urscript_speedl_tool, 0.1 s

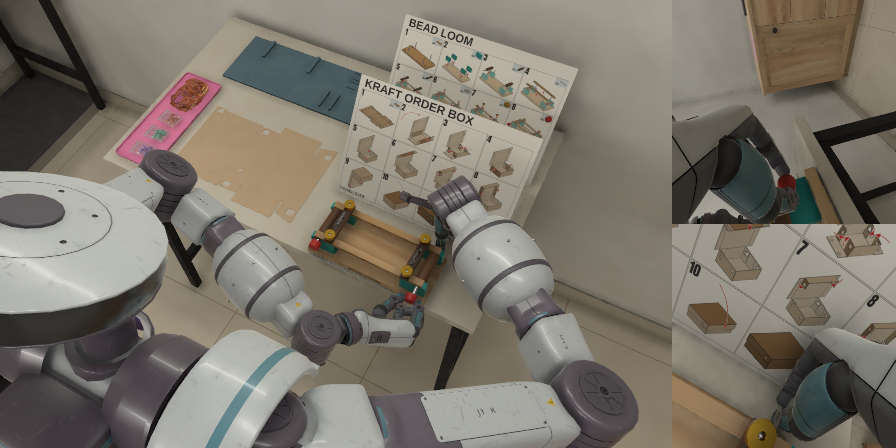R 192 1230 713, -12 97 -22, 48 25 84, 0, tips 21 45 154, 24 70 155, 9 55 93. L 98 1207 551, 39 44 81, -90 0 43, 7, tips 23 -39 153, 24 -77 155, 9 -56 78. Base. Camera 2068, -4 85 53, 100 5 0

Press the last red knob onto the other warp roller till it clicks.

speedl(in_tool([0.002, -0.018, 0.005, 0.00, 0.00, 0.00]), a=5) # right
rq_move(255) # right
set_thumb([0.000, 0.000, 0.000]) # right
set_index([0.000, 0.000, 0.000]) # right
set_middle([0.000, 0.000, 0.000]) # right
speedl(in_tool([-0.001, 0.000, 0.011, 0.07, 0.09, 0.04]), a=5) # left
rq_move(255) # left
set_thumb([0.000, 0.000, 0.000]) # left
set_index([0.000, 0.000, 0.000]) # left
set_middle([0.000, 0.000, 0.000]) # left
set_base([0.000, 0.000, 0.00])
